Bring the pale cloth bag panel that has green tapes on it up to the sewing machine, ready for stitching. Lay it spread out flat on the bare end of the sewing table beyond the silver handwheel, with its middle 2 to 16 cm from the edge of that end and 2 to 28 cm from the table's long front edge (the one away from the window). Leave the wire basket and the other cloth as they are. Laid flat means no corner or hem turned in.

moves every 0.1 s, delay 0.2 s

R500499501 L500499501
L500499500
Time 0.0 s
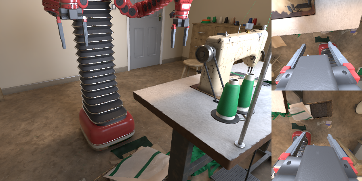C525 R438533435500600500415500448080e411471476 L562545497500600500414500448080e545480543

L498499498498501501500
L495499493497502503500
L491498487494504505500
L487499481492505508500
L484499476489507510500
L483500473487508511500
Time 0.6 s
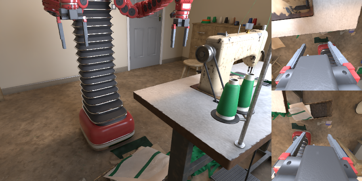C525 R438533435500600500415500448080e411471475 L561545495497600497414496450080e546481543

L482500470485509512500
Re502498499 L481502468484510513500e509523494
Re502498499 L481504468482510513500e508529494
Re502497499 L482507469481511512500e507536495
L484512473481510510500e505543496
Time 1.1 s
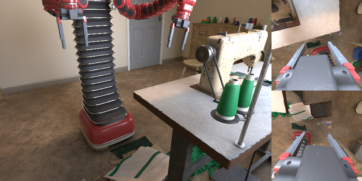C525 R438533435500600500415500448080e411471475 L554546483479596481411473463080e549487541

L485517477481511508500e502546497
L486522483481511506500e499551501
L487527489482511503500e496552505
L488533496484511500500e493552508
L487537503486512497500e490550510
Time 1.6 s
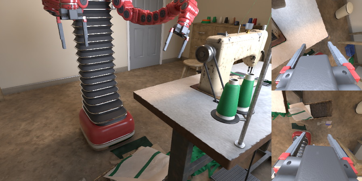C525 R438533435500600500415500448080e411471476 L547551471461584462412453488080e550505540

L486538509488513494500e487547513
L484541515490514491500e484545516
L482539519491516488500e483539518
L480539524494518486500e482533520
L478535527495520484500e483526519
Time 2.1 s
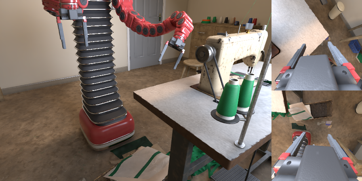C525 R438533435500600500415500448080e411471476 L542567472456576453411457513080e546526545

Re502498500 L476531529497522483500e483520519
Re502498500 L475528529498523483500e484515518
Re502499500 L475525529500524484500e485510516
Re502499500 L475521528500523485500e487505514
Re503499499 L476518527501523486500e488502512
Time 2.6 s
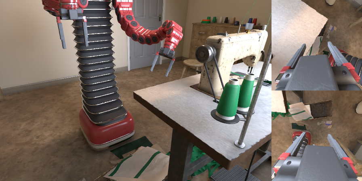C525 R438533435500600500415500448080e411471476 L533582483462582459411480542080e539538555

Re503499499 L478516525502521487500e489500510
L480512522502519489500e490499506
Re503499499 L483510519502516491500e492498505
Re502500499 L487507515502513493500e494498503
Re502500499 L491505511501510496500e496498501
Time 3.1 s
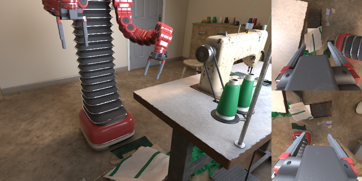C525 R438533435500600500415500448080e412470476 L523590494468590471427496568080e534540561

L494502507501506498500e498498499
Le499499499
hold
hold
hold
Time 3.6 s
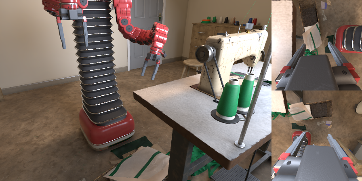C525 R438533435500600500415500448080e412471476 L519592498471593476437500578080e533539562

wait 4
L500499502
hold
L500498502
hold
hold
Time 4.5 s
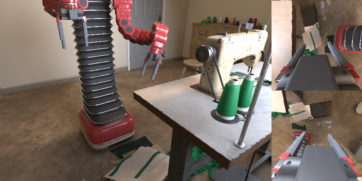C525 R438533435500600500415500448080e412471475 L519592498471593476437500577080e533539562

L500499501
Re501498499 Le498501498
R500500502 L500500501
R500502502 L500503501
R499507502e501507499 L500507501e498508499
R499511501e501512499 L500511501e499513499
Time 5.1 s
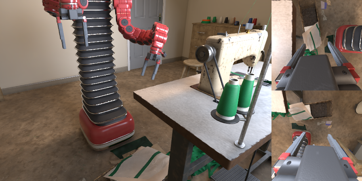C525 R438533435500600500415500448080e412471475 L519592498471593476437500577080e533539562

R500515501e502517499 L500515501e500518499
R500519501e502520499 L500519501e500521499
R500522502e502522500 L500523501e499523499
R500526501e501525500 L500526501e499526499
R499530501e501529499 L500530501e499529498
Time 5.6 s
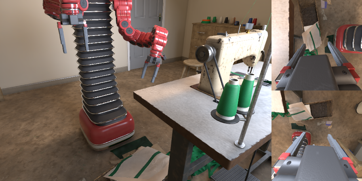C525 R438539435500600500415500448080e411477475 L519598498471593477437500577080e533544562

R500529501e502529499 L500529500e499530499
R500525502e502525499 L500525500e498526498
R500523502e502524500 L500523501e499525499
R500525502e502525500 L500525501e500527499
R500526501e502528499 L500526501e500528499
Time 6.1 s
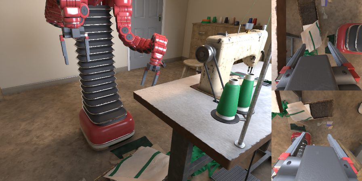C525 R438551435500600500415500448080e411488475 L519610498471593477437500577080e532556562

R500528501e502529499 L500528500e499530499
R500527501e501529499 L500527501e499529499
R500526501e502526499 L500526501e499527498
R500525501e502526499 L500526501e499527499
R500526501e501528499 L500527501e499528498
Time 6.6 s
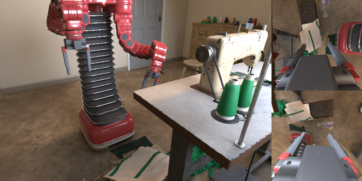C525 R438561435500600500415500448080e411500476 L519620498471593476437500577080e532568562

R500526502e501528499 L500526501e499528498
R500525501e502526499 L500525501e499527498
R499526501e501526499 L500525501e499528499
R499526501e501526499 L500526501e499528498
R500527501e501528500 L500527500e499529499
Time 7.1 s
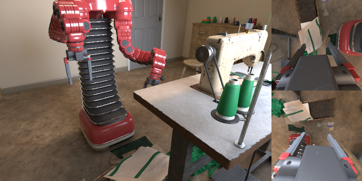C525 R438574435500600500415500448080e411511475 L519633498471593477437500577080e532579562

R500528501e502528499 L500528500e499530498
R500527501e502528499 L500527501e499530499
R500527502e502528499 L500527501e499529499
R500527502e502529499 L500527501e499529499
R500528501e501530499 L499528501e499530499
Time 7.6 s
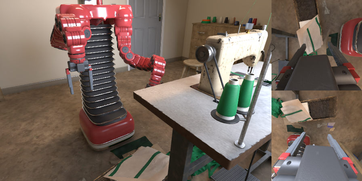C525 R438586435500600500415500448080e411523475 L519645498471593476437500577080e532591562

R500525501e502526499 L500525501e499527498
R500525501e501526499 L500525501e499527499
R500522501e501523500 L500522500e499524498
R500524501e502524499 L500524500e499526498
R500526501e502526499 L500526500e499528498
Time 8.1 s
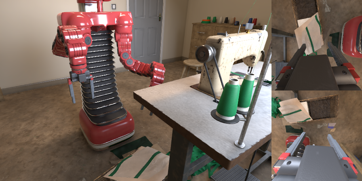C525 R438598435500600500415500448080e411535475 L519657499471593477437500577080e532603562

R500527501e501529499 L500528501e499529499
R500528501e501529499 L500528501e499529499
R500524501e501526499 L500525501e499527499
R499522501e501523499 L500522501e499524499
R500522501e501523500 L500522501e500525499
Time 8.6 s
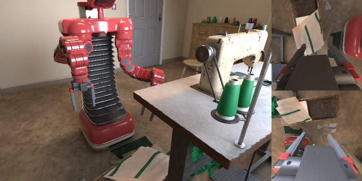C525 R438609435500600500415500448080e411546475 L519668498471593477437500577080e532614562

R500524501e501525500 L500524501e500527499
R500527501e502527499 L500527500e499529498
R500528501e501529499 L500528500e499529498
R500527501e502528499 L500527500e500529499
R500524501e501526499 L500524501e499527499
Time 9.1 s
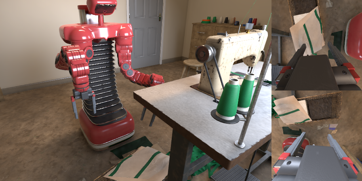C525 R438620435500600500415500448080e412557476 L519679499471593476437500577080e532625562

R500521501e502522499 L500521501e500524499
R500517501e502520499 L500518501e500521499
R500514501e502516499 L499514500e500517498
R500509501e501512499 L500510500e500513498
R500505501 Le500508499
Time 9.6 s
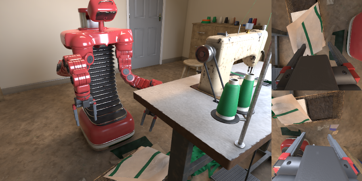C525 R438630435500600500415500448080e412568475 L519689499471593476437500577080e533636562

L500502501
hold
R499500500
hold
hold
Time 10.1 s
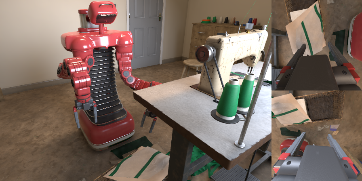C525 R438633435500600500415500448080e412571475 L519692498471593476437500577080e533639562

hold
R500500501e501501500 L500500501e500501500
R500505501e501506500 L500505501e500506500
R500513501e502514499 L500514501e500514500
R500522501e501524499 L500523500e499524499
R500528501e501529499 L500528500e499529499
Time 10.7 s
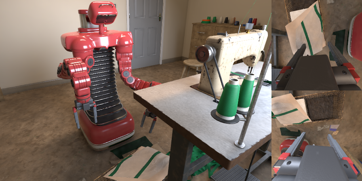C525 R438634435500600500415500448080e412571475 L519693499471593476437500577080e533639562

R500529501e501529500 L500528500e499529499
R500524501e501525500 L500524500e499526500
R500515501e501517500 L500515500e500518499
hold
hold
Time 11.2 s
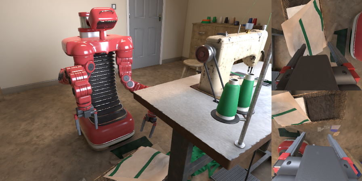C525 R438645435500600500415500448080e412582475 L519704499471593477437500577080e532650562

hold
L500500501
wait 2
L502509496500500500497
L505520490500500500490
L508536482
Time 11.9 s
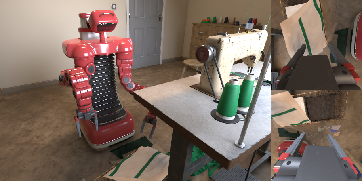C525 R438647435500600500415500448080e412584475 L519705498471593476437500577080e533652562

L510547477499500499489
L512555474
L513558474499499498497
L511557476
L508556482
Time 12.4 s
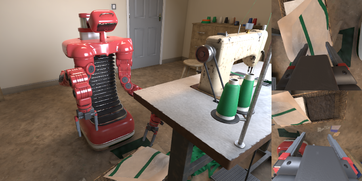C525 R438647435500600500415500448080e412584475 L522720491470592477437499578063e528659554

L504549490500500498500
L502542496
L501530498
L501522501e497500489
L501511500
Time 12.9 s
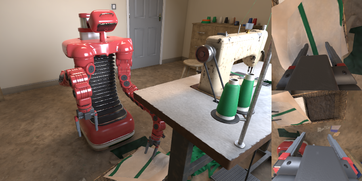C525 R438647435500600500415500448080e412584475 L525743484470593476437499577060e521662540

hold
hold
hold
hold
L500501501500499500490
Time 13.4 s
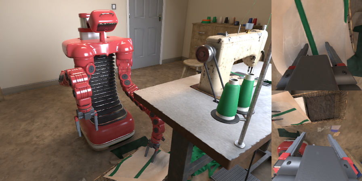C525 R438647435500600500415500448080e412584475 L525749484471593476437500577061e520662537

L500501501500499500490
L500501501500498500490
L500501501500498500490
L500501501500498500490
L500501501500498500490
L500501501500498500490
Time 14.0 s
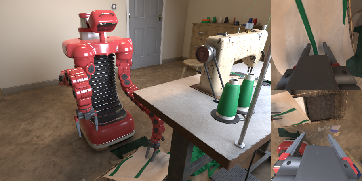C525 R438647435500600500415500448080e412584475 L526749484472593476435500576041e520662537

L499501501500498500490
L499501501500498500490
L499501500500498500490
L500501500500498500490
L500500500500498500494
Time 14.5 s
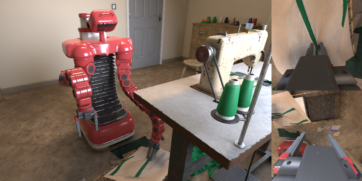C525 R438647435500600500415500448080e412584475 L526749484473593475433500575022e519663538

L500500500500498500494
L501499500499498500500
L501489500498499501495
L502477500497499502500
L501461501496500504500
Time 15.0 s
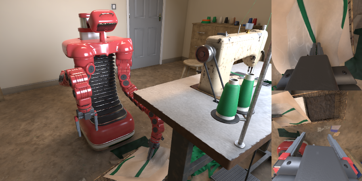C525 R438647435500600500415500448080e412584475 L526749484473593475432500573004e519663539

L499452505495500505500e514492528
L493443508493500507500
L486439514493501508500
L481436519492501510500
L476435522491502511500
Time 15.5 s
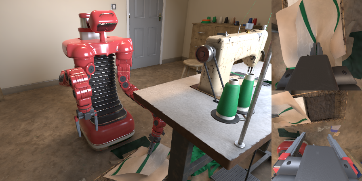C525 R438647435500600500415500448080e412584475 L526734485469590469430501572002e523662549

Re501499500 L474435525491502512500e526493546
Re501498500 L474433524491502512500e523492541
Re501498501 L477433524491502511500e520489536
L479432523492502510500
L480433523493501509500
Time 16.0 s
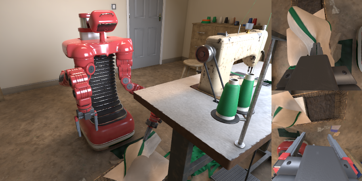C525 R438647435500600500415500448080e412584475 L517707493458581459431501572002e535658570

L482432521495501507500
L485432520
L488433518e516465507
L492442514e514467502
L494455511e510473501
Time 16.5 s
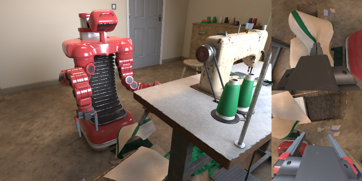C525 R438647435500600500415500448080e412584475 L508679502450572452432501573002e541649581

L496473507
hold
hold
L500498501
hold
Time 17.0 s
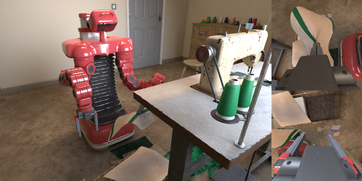C525 R438647435500600500415500448080e412584476 L506663507449571452432501574002e545638581

hold
hold
hold
hold
hold
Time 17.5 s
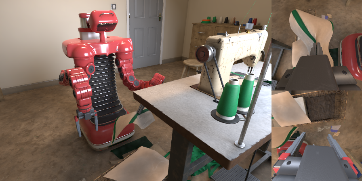C525 R438647435500600500415500448080e412584476 L506662507449571452432500574002e545638581

hold
hold
hold
hold
hold
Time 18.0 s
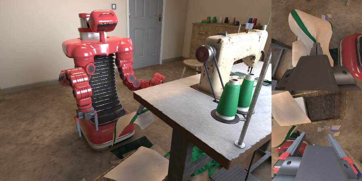C525 R438647435500600500415500448080e412584476 L506662507449571452432500574002e545638581

hold
hold
hold
hold
R500497500 L500498500
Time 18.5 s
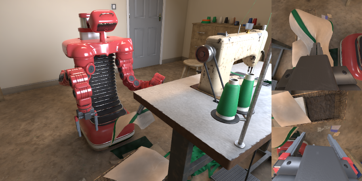C525 R438647435500600500415500448080e412584476 L506662507449571452432500574002e545638581

R500494500e501498499 L500494500e500496500
R500489501e501492499 L500489500e499491499
R500483501e500485499 L500482501e500484500
R499477501e501477500 L500477501e500478501
R499471500e501474499 L500471501e501475499
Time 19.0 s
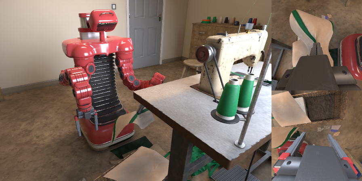C525 R438645435500600500415500448080e412583475 L506661507449571452432500573002e545637581

R499469501e501472499 L499469500e501473498
R500467501e502471499 L499467500e501472498
R500471501e502473499 L500471500e500474499
R500474500e502475499 L500475501e500477501
R501477500e501477499 L500477501e500478500
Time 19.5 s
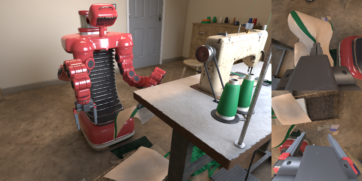C525 R438634435500600500415500448080e412572475 L506650507449571452432500573002e546626581

R500473501e501474499 L500473501e500475500
R500471501e501472500 L500471500e500473499
R500469501e501471500 L500470500e500471500
R500470501e501471499 L500470500e500472500
R500471501e501471499 L500470501e500472500
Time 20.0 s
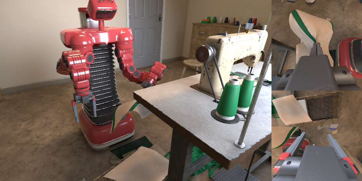C525 R438623435500600500415500448080e412561475 L506639507449571452432500573002e546616581

R500471501e501471499 L500470501e500472500
R500469500e501470499 L500469501e500471500
R500470500e501471499 L500470501e500471500
R499469501e501470499 L499470501e500471500
R499470501e500470499 L499471501e500473500
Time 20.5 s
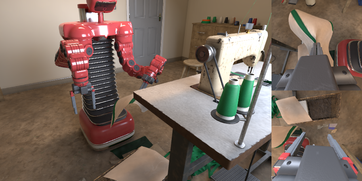C525 R438611435500600500415500448080e412549475 L506626507449571452432500573002e546603581

R499469501e501470500 L499470500e500472499
R500473501e501474499 L500472500e500475499
R500473501e502474499 L500473500e500474500
R500474501e501474499 L500473501e500474500
R500475501e501473500 L500475501e499475502
